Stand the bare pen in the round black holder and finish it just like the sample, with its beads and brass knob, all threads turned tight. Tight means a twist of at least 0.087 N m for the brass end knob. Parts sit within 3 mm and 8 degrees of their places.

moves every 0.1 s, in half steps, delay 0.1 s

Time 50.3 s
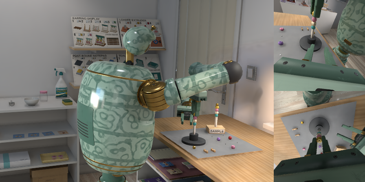C511 R579609678503600499458502591018e599544610 L571625700486535407401499515034e509592766

hold
R499500498500500500516
hold
hold
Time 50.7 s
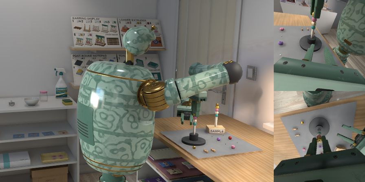C511 R579609678503600499458502591032e599544609 L571625700486535407401499515034e509592766

R498498501
R493498499 L504500494
R483494492 L510498482
R472494482500498500500 L519498465
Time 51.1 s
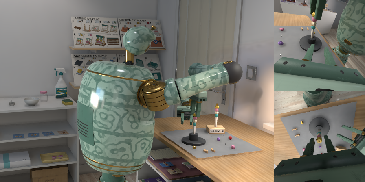C511 R579609678503600499458502591034e599544610 L571625699486535407401499515034e510592766

R458496471500496500500 L530500449
R462512460500490500496 L532500446
R480536452498480501500e513532470 L527498457
R502556446498474501500 L515498476
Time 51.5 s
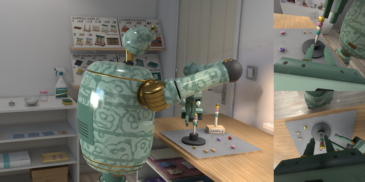C511 R572610672504600499455502589030e599543607 L577625690485535407401499515034e516593760

R516568444500468500500 L507500490
R518574443500466500500
R519572445500468500500
R517560455500474500500
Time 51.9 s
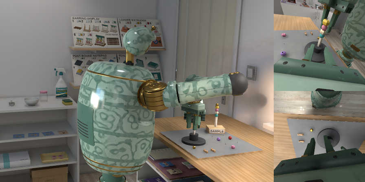C511 R574624660503600499436503577030e602556596 L579625687486535407401499515034e518594758

R511542466499482498500
R506524480499490498500
hold
R499502498500498500500
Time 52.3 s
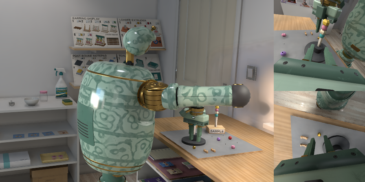C511 R576633653503600499425503566030e602564588 L579625687486535407401499515034e518594758

hold
hold
R500504500
R498510501
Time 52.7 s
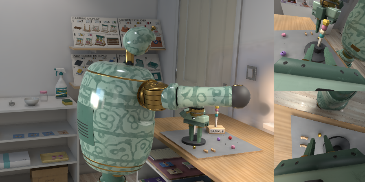C511 R576634653503600499425503566030e602565587 L579625687486535407401499515034e518594758

R497520499
R497528499
R497530499
R497526499501500502500
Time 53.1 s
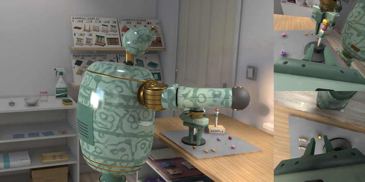C511 R576637653503600499425503566030e602567588 L579625687486535407401499515034e518594758

R498518501
R500510500
hold
hold
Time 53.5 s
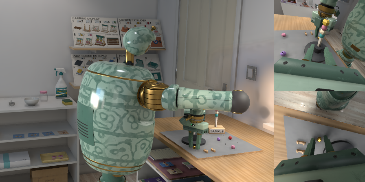C511 R576642653502600499424502565030e602570588 L579625687486535407401499515034e518594758

R498498501500502500481
hold
hold
hold
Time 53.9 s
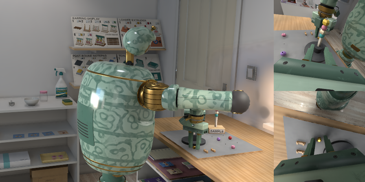C511 R576642653502600499425502566030e602570588 L579625687486535407401499515034e518594758

hold
hold
R499498498500500500496
R499490498
R500478500500498500500
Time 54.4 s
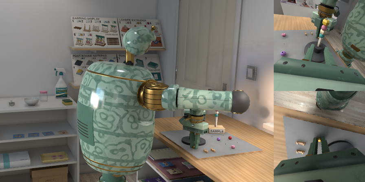C511 R576642653502600499425502566013e602570588 L579625687486535407401499515034e518594758

R499464503500494500500
R499450507500490500500
R500444515500480500500
R501444522500470500500
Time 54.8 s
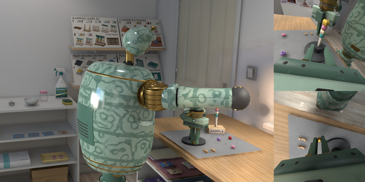C511 R576635654502600499422502563013e602566588 L579625687486535407401499515034e518594758

R501446526500466500500
R501448526500464500500
R501448526500464500500
R503446527500464500500
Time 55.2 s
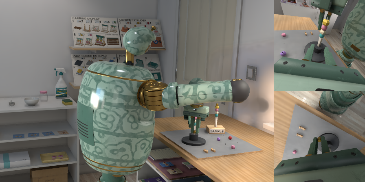C511 R576624659502600499410502543013e602559592 L579625687486535407401499515034e518594758

R503446527500462500500
R501448526500464500500
R502446528500464500500
R502446528500464500500
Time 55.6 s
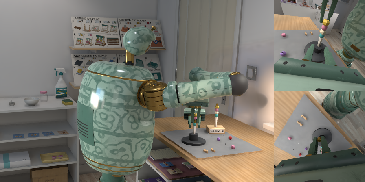C511 R577613664502600499402502520013e602553597 L579625687486535407401499515034e518594758

R502450528500464500500
R502454530500464500500
R502466534500466500500e499496536
R503478536500470500500e501506537
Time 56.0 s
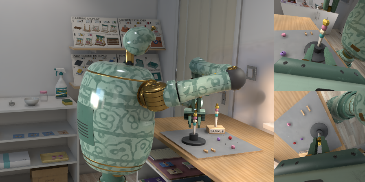C511 R578601671502600499401502489013e601549603 L579625687486535407401499515034e518594758

R503490531502476499500
R501496522502478499500
R500500509500450500500
R501500502500416500500
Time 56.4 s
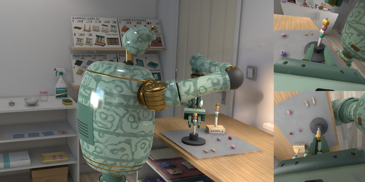C511 R578598677502600499404502472013e601550609 L579625687486535407401499515034e518593757

R500500500502400499500
R500500500502396499500
R499500498500396500500e506546513
R501500497500396500500
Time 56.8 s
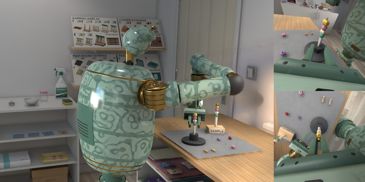C511 R578598678502600499446500416013e602557611 L579625687486535407401499515034e518593758

R501500497502396499500e501528508
R499500498502394499500e500512504
R497498499500396500500e500504504 L497498499
R498498501500396500500e499498503
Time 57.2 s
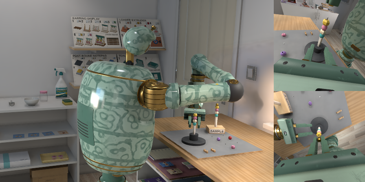C511 R579599678502600499511499401013e603564613 L579625687486535407401499515034e518593758

R500500500502396499500e499496498
R500500500502402499500e500500500
R499500498500438500500
hold
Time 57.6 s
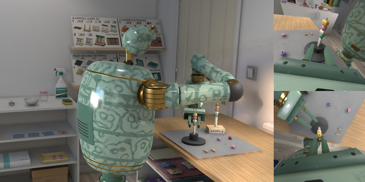C511 R579599678503600499582497443013e603564613 L579625687486535407401499515034e518593758

hold
R497498499500500500500
hold
R498504501
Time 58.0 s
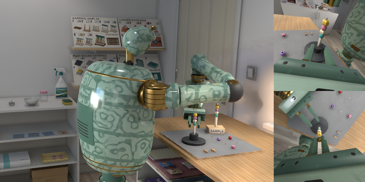C511 R578598678502600499587497451013e603564613 L579625687486535407401499515034e518593758

R500510500
R500518500
R500522500502500499500
R498522501
